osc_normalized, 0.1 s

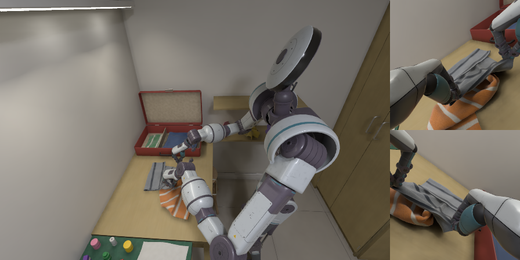R 583 -257 89, 7 0 -100, 100 4 7, 0, tips 20 50 153, 26 62 154, 6 59 154. L 593 -45 90, 5 -11 -99, -97 21 -7, 0, tips 18 -50 153, 30 -57 153, 5 -66 155. Base. Camera 326 744 1056, 9 -82 -56, -100 -8 -6

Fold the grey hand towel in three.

[0.000, 0.000, 0.000, 0.000, 0.000, 0.000, 1.00, 0.000, 0.000, 0.000, 0.000, 0.000, 0.000, 0.000, 0.000, 0.000, 0.000, 0.008, 0.000, 0.000, 0.000, 0.000, 1.00, 0.000, 0.000, 0.000, 0.000, 0.000, 0.000, 0.000, 0.000, 0.000, 0.000, 0.000, 0.000]
